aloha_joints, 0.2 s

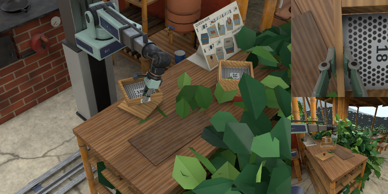R joints 12 93 78 76 -22 -98 -79, 611 -206 979, -17 -35 -92, -90 43 1, 11. Torso joints 671. Base. Camera 1552 -1044 2082, -56 50 -66, 69 72 -4
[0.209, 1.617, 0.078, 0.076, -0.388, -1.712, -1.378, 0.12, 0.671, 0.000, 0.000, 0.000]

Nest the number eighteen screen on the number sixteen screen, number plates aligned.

[0.135, 1.630, 0.090, 0.088, -0.350, -1.834, -1.117, 0.00, 0.671, 0.000, 0.000, 0.000]
